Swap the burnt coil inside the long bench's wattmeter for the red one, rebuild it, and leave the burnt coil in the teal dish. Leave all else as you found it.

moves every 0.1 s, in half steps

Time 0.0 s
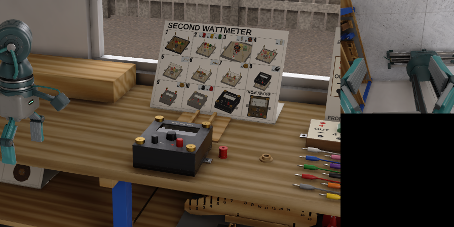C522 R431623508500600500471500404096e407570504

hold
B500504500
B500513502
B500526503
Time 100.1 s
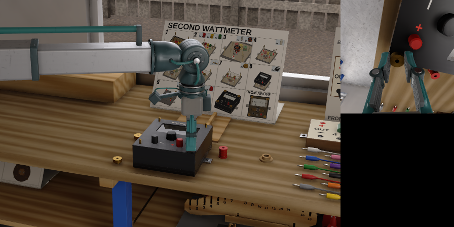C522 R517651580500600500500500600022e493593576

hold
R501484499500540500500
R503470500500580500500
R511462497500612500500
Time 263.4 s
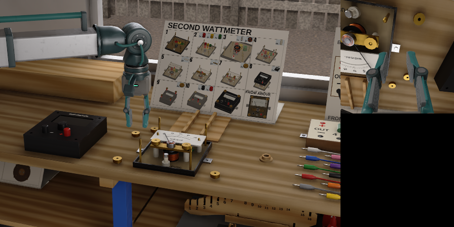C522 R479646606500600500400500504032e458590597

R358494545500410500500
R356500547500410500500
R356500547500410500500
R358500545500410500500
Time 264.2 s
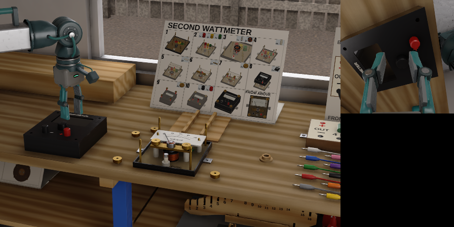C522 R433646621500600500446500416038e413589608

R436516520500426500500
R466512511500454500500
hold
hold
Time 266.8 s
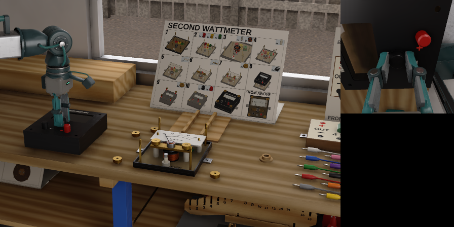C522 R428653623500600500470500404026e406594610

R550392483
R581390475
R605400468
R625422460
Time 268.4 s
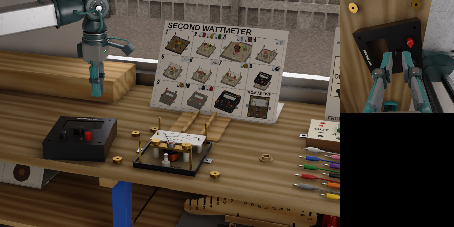C522 R453628613500600500478500402022e430574603

R412602513500480500500
R443606507500482500500
R470592504500482500500
R489558503500488500500
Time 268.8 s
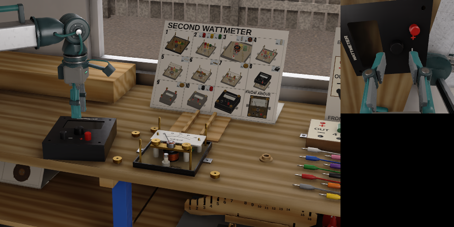C522 R441644614500600500488500401038e418588604

hold
hold
R500502500
hold
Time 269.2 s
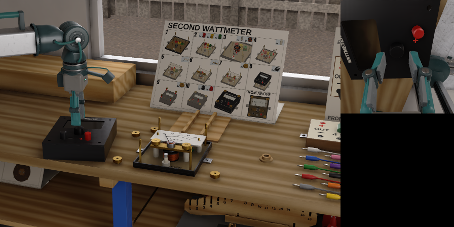C522 R440648615500600500491500400038e418591604

hold
R500522500
R499542501
R499548501
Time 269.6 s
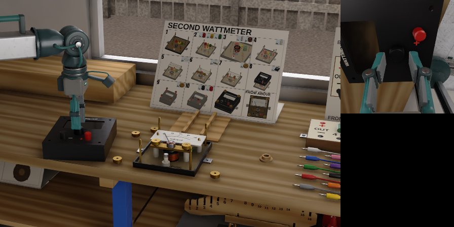C522 R440652615500600500491500400038e418593604

R499540501
hold
R500510500
hold
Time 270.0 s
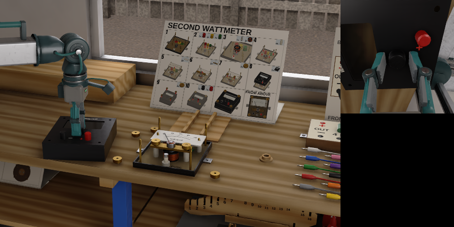C522 R440656615500600500491500400038e418598604

R500502500501500501472
hold
hold
hold
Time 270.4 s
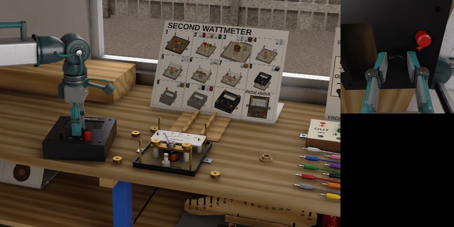C522 R440656615500600501491501400027e418598604

hold
hold
hold
hold
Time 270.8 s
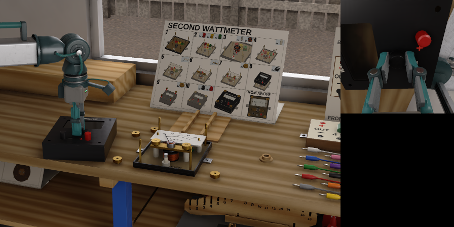C522 R440656615500600501491500400026e418598604

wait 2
R500494500
R500484500
R501462499500502500500
R509440497500506500500
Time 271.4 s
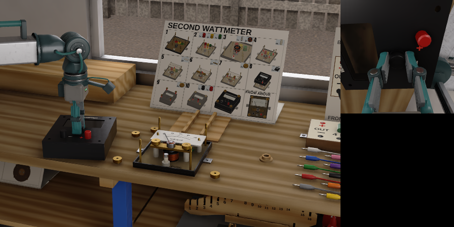C522 R440654615500600500491500400026e418596604

R527410493500508500500
R551392487500510500500
R580390479500510500500
R605400471500510500500
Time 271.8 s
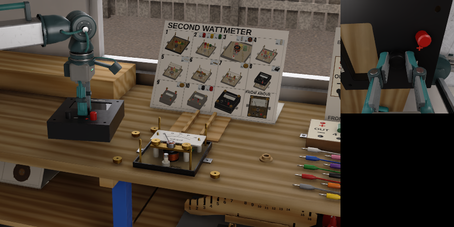C522 R447638613499600500486500401026e425583603

R626422467500510500500
R639438466500510500500
R645456463500510500500
R649466462499510499500
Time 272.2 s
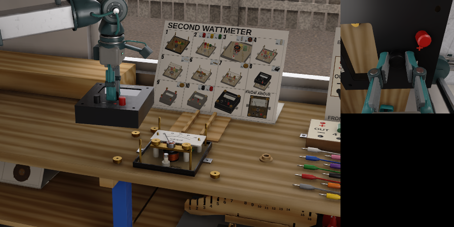C522 R469627607499600500480500402026e446572599

R651478460500508497500
R649488459500508497500
R639514463501508499500
R622542468500510500500
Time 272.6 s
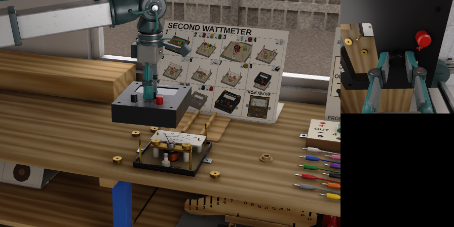C522 R491624602500600500476500403026e470570594

R584576480500510500500
R547594488500510500500
R516592496
R503578497
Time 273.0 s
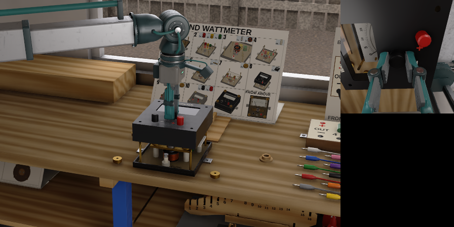C522 R505639598499600500470500405026e481583592

R499556499
R499536499
R499518501
hold
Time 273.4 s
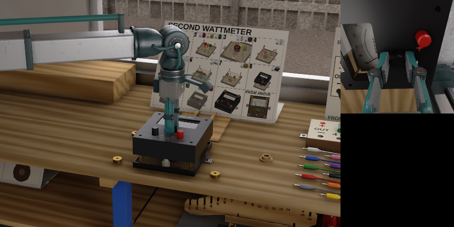C522 R505646598499600500470500405026e481590592

hold
R500498500
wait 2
R500500500
R500504500
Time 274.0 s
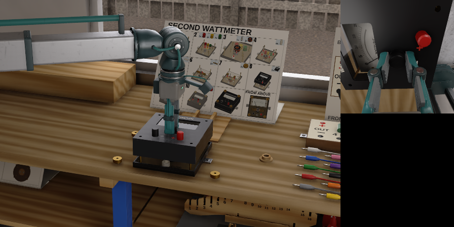C522 R505647598499600500470500405026e481590592

R500508500
R499510499501500499500
R499514499
R499518499
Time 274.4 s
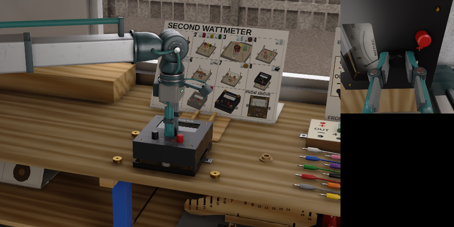C522 R505649598500600500470500405026e481592592

R500518500
R500516500
hold
hold
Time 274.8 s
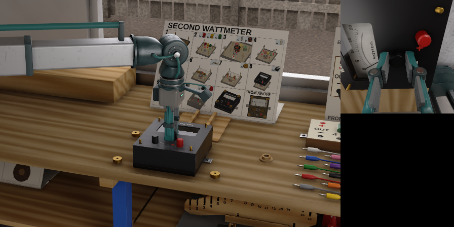C522 R505652598500600501470501405026e481595591

hold
hold
R500502500499500499512
hold
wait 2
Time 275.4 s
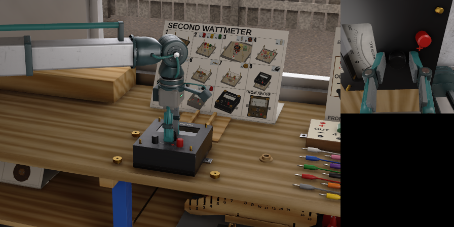C522 R505652598501600500470500405038e481595592

hold
hold
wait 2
R494480500500468500500
R483458500500436500500
